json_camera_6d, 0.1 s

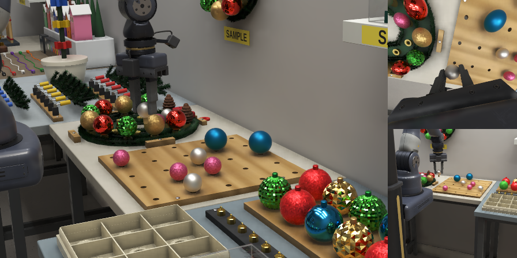R -108 -47 1420, 5 97 26, 79 12 -60, 34. Base. Camera 423, -4 -96 -26
{"arm": {"position": [-0.108, -0.047, 1.420], "rotation": [0.606, -0.233, 0.761, 0.794, 0.118, -0.596], "gripper": 0.034}, "base": [0.000, 0.000, 0.000]}

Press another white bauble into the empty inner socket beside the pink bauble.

{"arm": {"position": [-0.120, -0.060, 1.466], "rotation": [0.606, -0.235, 0.760, 0.795, 0.123, -0.595], "gripper": 0.031}, "base": [0.000, 0.000, 0.000]}
